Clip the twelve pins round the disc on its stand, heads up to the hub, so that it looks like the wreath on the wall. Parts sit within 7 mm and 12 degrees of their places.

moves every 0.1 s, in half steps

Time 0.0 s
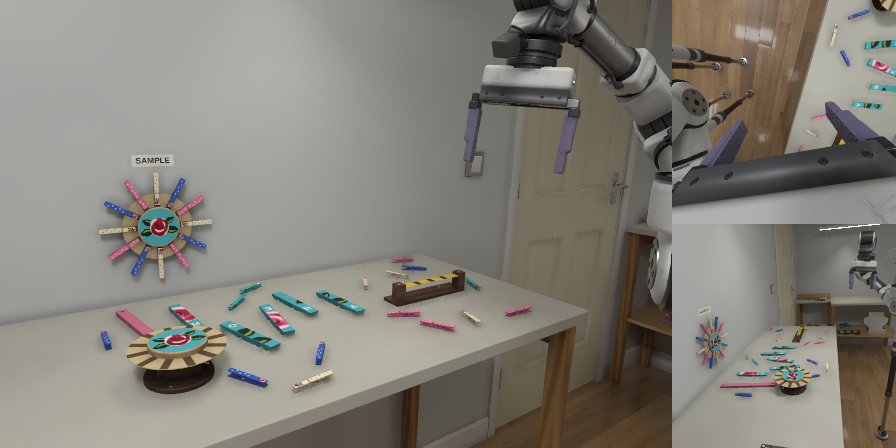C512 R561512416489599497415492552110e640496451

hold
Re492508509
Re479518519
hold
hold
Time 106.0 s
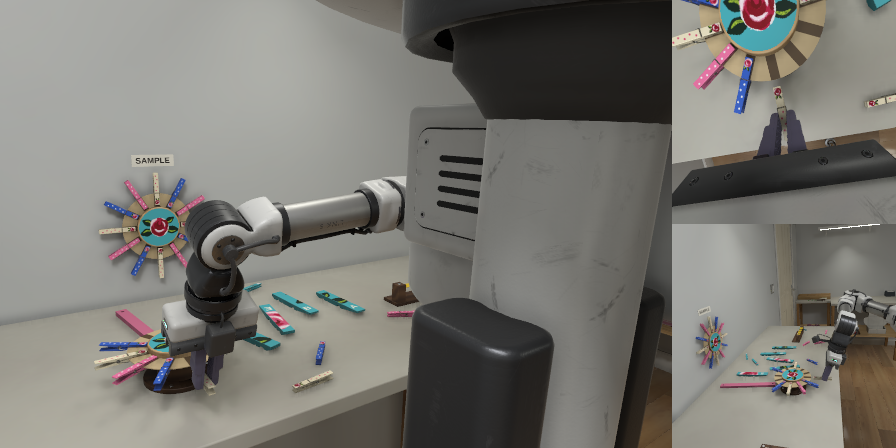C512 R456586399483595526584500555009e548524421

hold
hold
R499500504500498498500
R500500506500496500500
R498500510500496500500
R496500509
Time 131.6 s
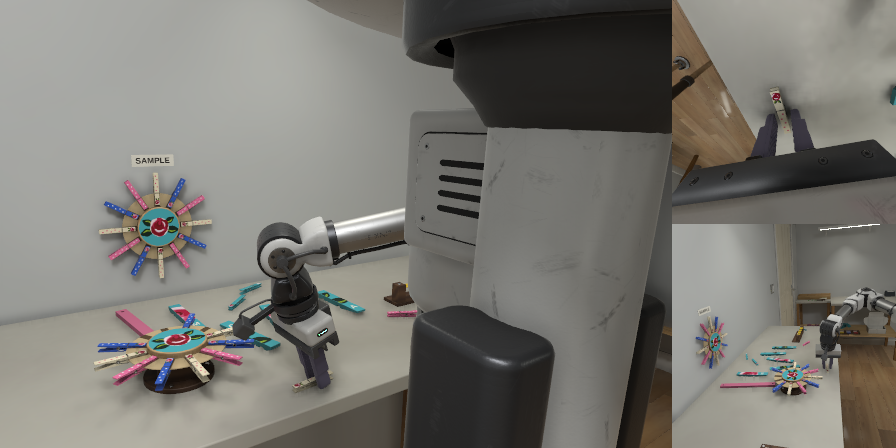C512 R495598421524596517440500580020e570524414

R500502500500500500500
hold
hold
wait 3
R498468500498494500500
R491434502497484503500e511476488
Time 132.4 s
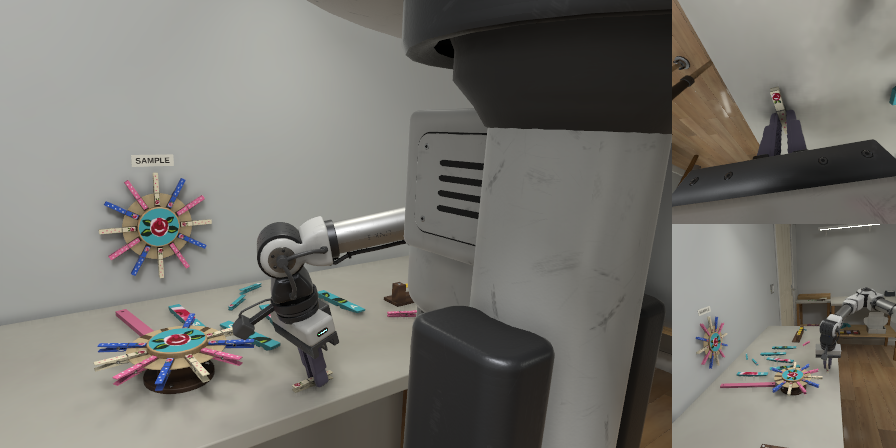C512 R495598421524596518440500580009e570523414

R464412513498464510500e511474490
R431416528497444518500e498492500
R396438544500430523500
R376464551504426524500
R364484554508424518500
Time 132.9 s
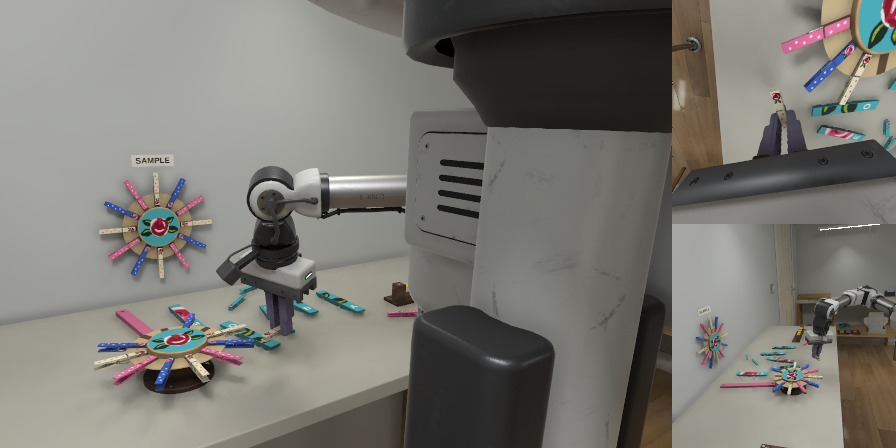C512 R480580428503598522413492549009e567522415

R362494556508426510500
R362500556507428498500
R364502554507430489500
R367502553510432486500
R369504553510434486500
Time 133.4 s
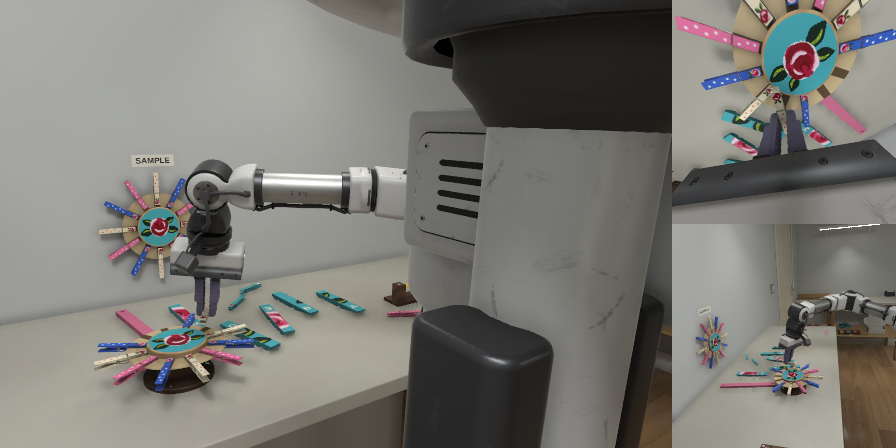C512 R443579442488597522402492483009e540525423

R376510551511436488500
R387518545512440493500
R419534535511454499500
R451546521508472500500
R481538510504486501500
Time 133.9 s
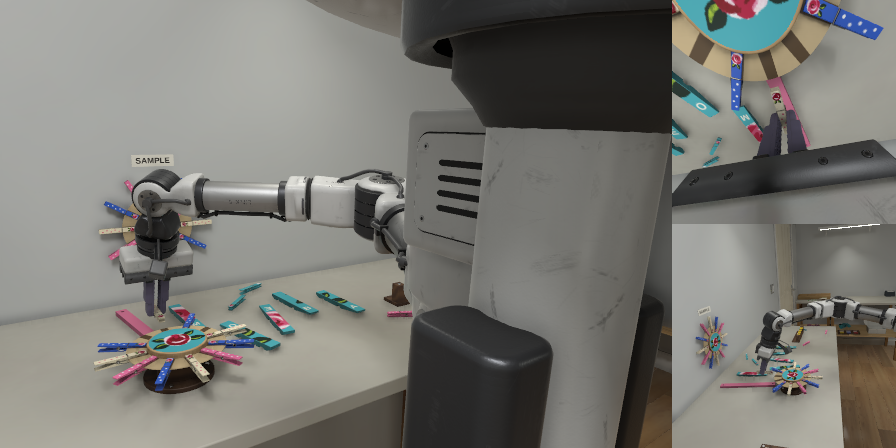C512 R420583452484596523417500444009e518529423

R493518502
hold
hold
hold
R502500499
R505498497500502500500
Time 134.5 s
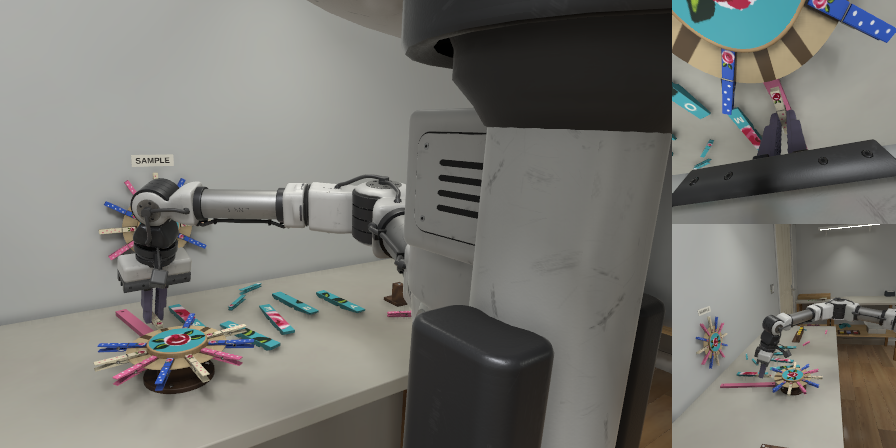C512 R419587452483596524419500441009e518530423

R507498496
R506498493
R506500493
R506500491
R508500492
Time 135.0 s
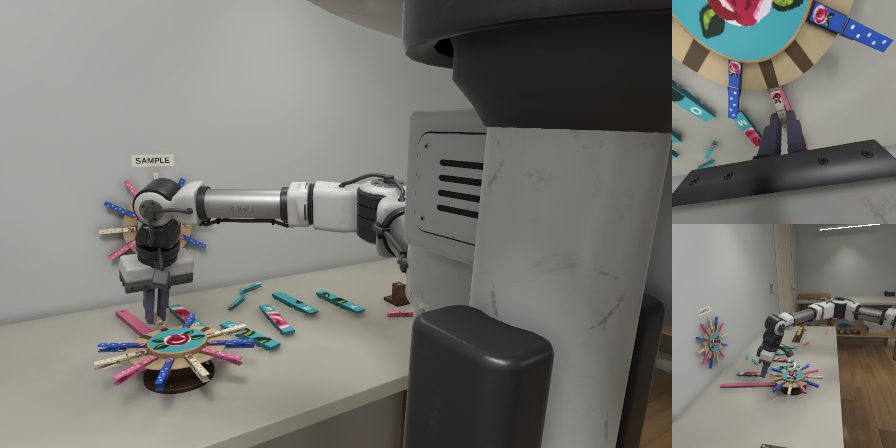C512 R420586451483596524419500441009e519530423

R506500491
R506500491
R507500489
R507500489
R507500487
